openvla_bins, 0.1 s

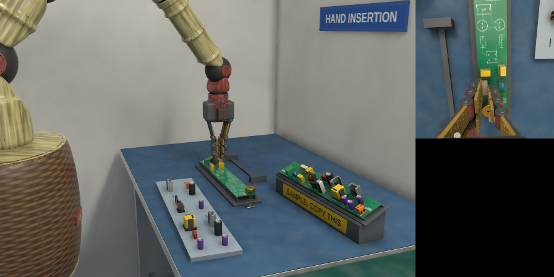R 35 56 1409, 1 97 25, -95 9 -29, 9. Base. Camera 466, -2 -97 -25

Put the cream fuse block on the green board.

128 129 128 128 127 128 0 128 128 128
